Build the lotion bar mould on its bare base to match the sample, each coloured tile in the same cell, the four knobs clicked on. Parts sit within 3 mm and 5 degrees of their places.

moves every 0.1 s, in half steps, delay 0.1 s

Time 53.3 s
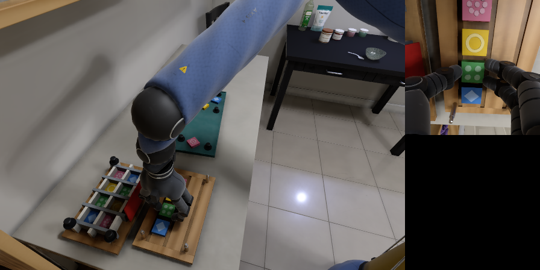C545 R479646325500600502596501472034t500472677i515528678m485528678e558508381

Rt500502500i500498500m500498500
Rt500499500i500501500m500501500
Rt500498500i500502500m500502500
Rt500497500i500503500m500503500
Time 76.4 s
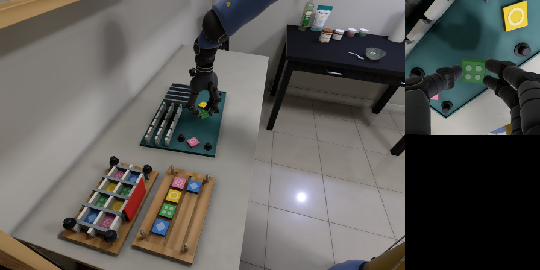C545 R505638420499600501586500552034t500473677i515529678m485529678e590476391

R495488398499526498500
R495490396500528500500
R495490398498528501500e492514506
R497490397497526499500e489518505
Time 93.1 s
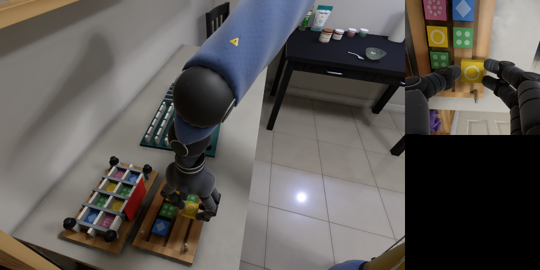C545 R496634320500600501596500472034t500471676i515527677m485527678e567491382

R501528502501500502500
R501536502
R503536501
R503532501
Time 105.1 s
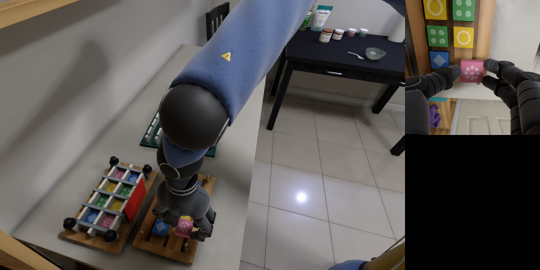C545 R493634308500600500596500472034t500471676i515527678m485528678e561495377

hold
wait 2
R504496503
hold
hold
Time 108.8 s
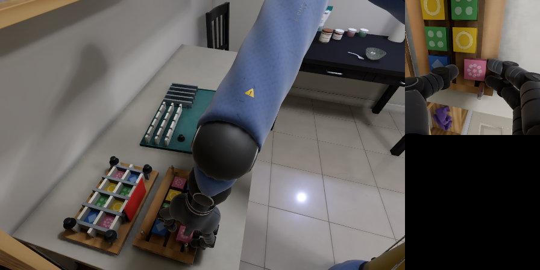C545 R492644308480598509593522471046t500465677i515533678m485533678e559498376

R489498505
R491496504
R495496503
R496496502
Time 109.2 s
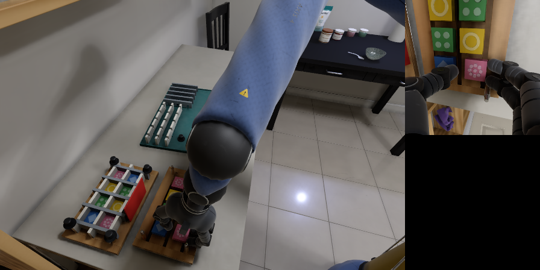C545 R490644309480597509593522471046t500465677i515533678m485533678e558499376

hold
hold
hold
R500496500500498500500
R498496501500496500500
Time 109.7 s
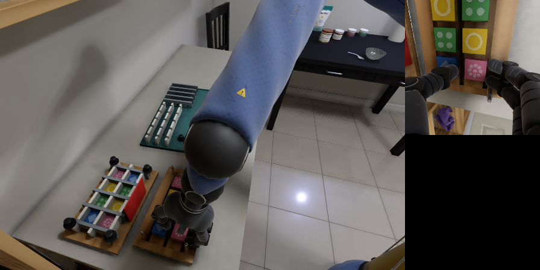C545 R489644309479597509593522471046t500465677i515533678m485533678e558499376

R498496501
hold
hold
hold
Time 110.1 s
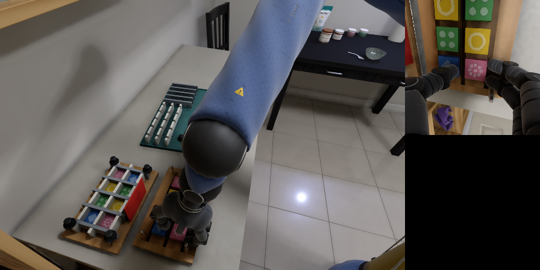C545 R488644309479597509594522473046t500465677i515533678m485533678e558499376

R500496500500498500500
hold
hold
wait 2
R504474503
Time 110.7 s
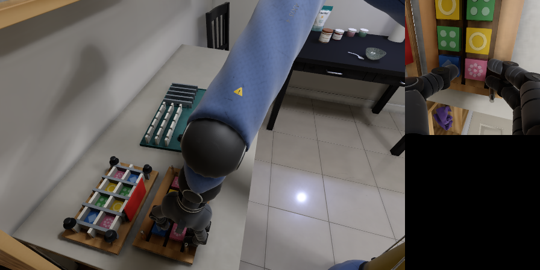C545 R488644309480598508594522474046t500465677i515533678m485533678e558499376

R506452508t500504500i500495500m500496500
R505446524500498500500t500512500i500487500m500488500
R502454546499498498500t500512500m500488500
R496472571497498495500t500511500i500493500m500489500
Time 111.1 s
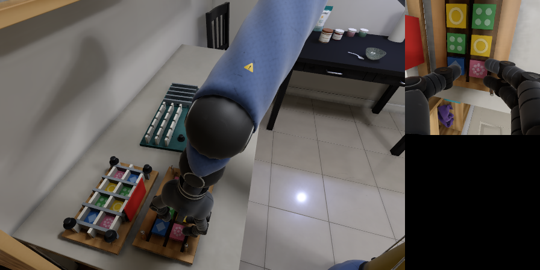C545 R488634315480598508594522475027t500475677i515524678m485525678e565490378

R491488588497498495500t500503499i500497499m500497499
R489496598497498495500t500503500i500496500m500497500
R489498598497498495500t500503499i500497499m500498499
R492498599497498495500t500506498i500495499m500495499
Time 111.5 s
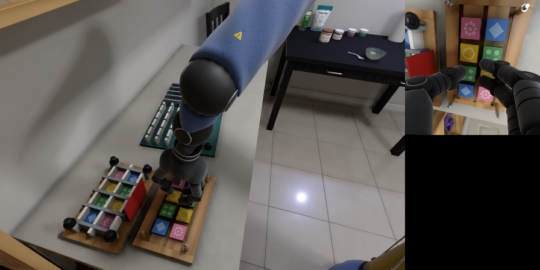C545 R486633333484599506596517476018t500480676i515520678m485520678e571485381

R492496599498498496500t500501500i500499500m500499500
R490498600498498496500t500502499i500497499m500498499
R490498600500498496500t500497502i500501501m500501501
R490498600499498494500t500498501
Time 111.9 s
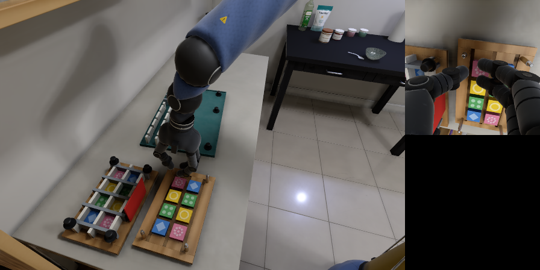C545 R483634358488599504597512477012t500483675i515517677m485517677e578481385

R489498598
R490498600498500496500
R491498597497498495500
R491498597499498494500
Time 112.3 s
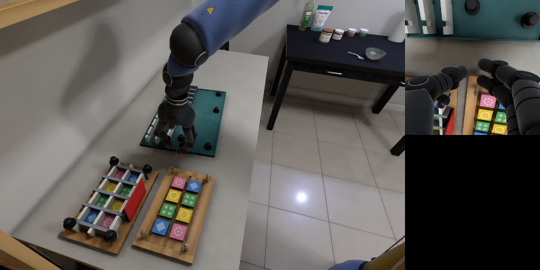C545 R481634378492600502597508478015t500481676i515518678m485518678e579481386

R491498597500498496500
R490500600500498496500
R490498600500498496500
R491498597500498496500
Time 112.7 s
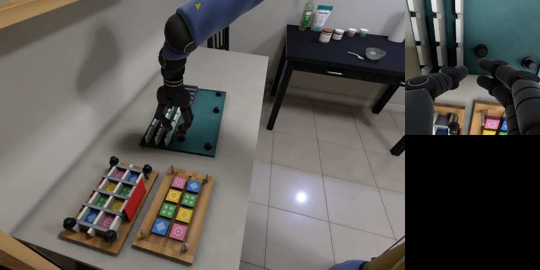C545 R479634400497600501598503480015t500481676i515518678m485518678e577483386

R490498591500498496500
R493498570
R496498546500500500500
R500496524500500500500
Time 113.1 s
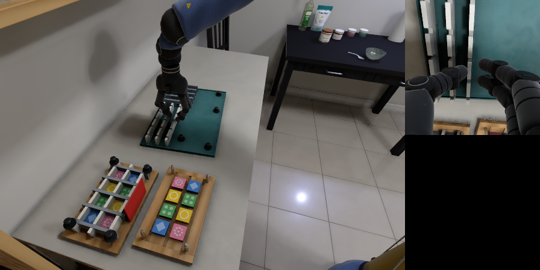C545 R477635418500600500598500481015t500481676i515518678m485518678e573488386

hold
hold
hold
hold
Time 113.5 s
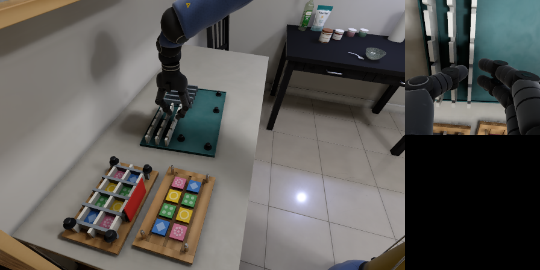C545 R477634419500600500598500481015t500481676i515518678m485518678e573489386

hold
R501498497
hold
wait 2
R502516499
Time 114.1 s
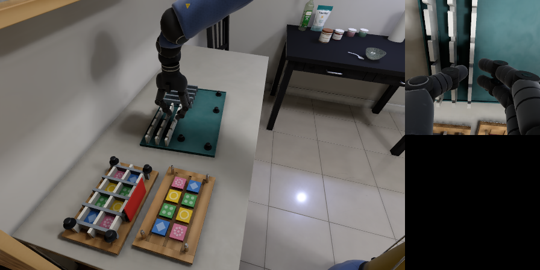C545 R477635419500600500598500481015t500481676i515518678m485518678e573489386

R502534499
R502538499
R502530499t500504500i500495500m500496500
R502516499t500505500i500494500m500495500
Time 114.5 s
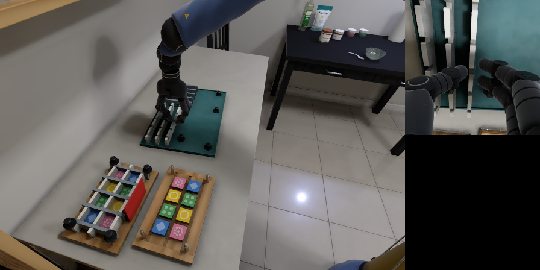C545 R477643419500600500598500481014t500481676i515517678m485518678e570494387

R500502500i500494500m500495500
R500494500t500505500i500494500m500495500
Rt500501500i500499500m500495500
Ri500498499m500499500
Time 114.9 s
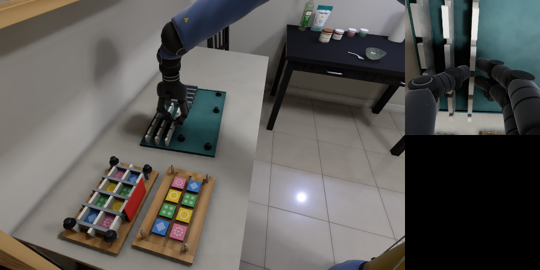C545 R476644419500600500598500481005t500485677i515512679m485513679e570495387

Rt500504498i500495498m500497498
Rt500509496i500493497m500495497
Rt500511496i500491497m500493497
Rt500510496
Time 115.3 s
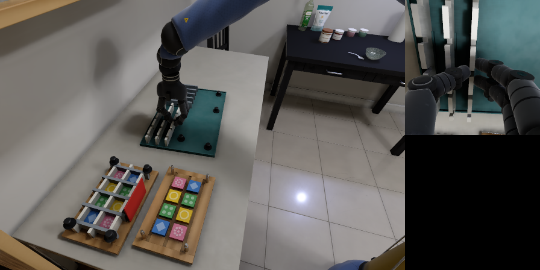C545 R476644419500600500598500481003t500486676i515511678m485512678e570495387

R502494499i500492497
hold
hold
hold
R503470496
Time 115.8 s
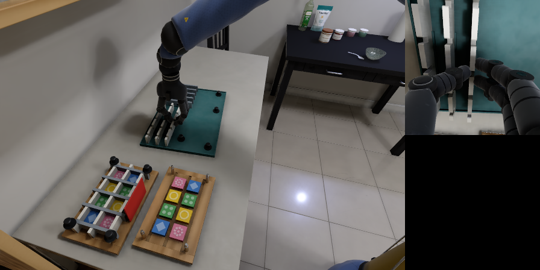C545 R476643419500600500598500481003t500486676i515511679m485512678e570494387

R504444489e505486496
R508434470e507476492
R511440448500502500500e508474489
R512458423e504478489
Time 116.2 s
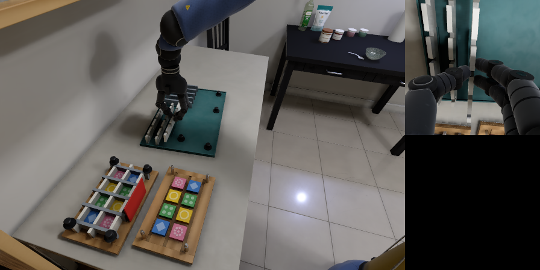C545 R477634416500600500598500481003t500486676i515511679m485512678e574488386

R513480403500502500500
R516492395499504498500
R517492392499504498500
R517492392
